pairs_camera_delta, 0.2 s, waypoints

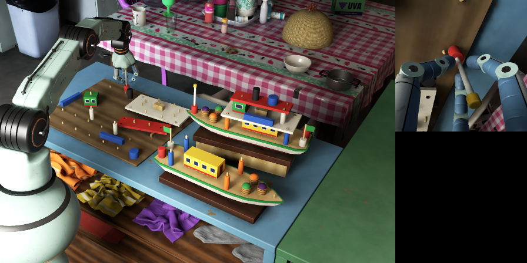R -297 -220 2140, 1 67 74, 66 -56 50, 19, tips 0 -18 147, 15 9 147, -15 9 146. Base. Camera 1124, 3 -82 -57

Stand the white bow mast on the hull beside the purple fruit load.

position x=+0 y=+8 z=+6 grip=-19 thumb thumb_x=+0 thumb_y=+11 thumb_z=+0 index index_x=-9 index_y=-5 index_z=+0 middle middle_x=+7 middle_y=-5 middle_z=+0 | base forward=-1 left=+0 turn_left=+0.0
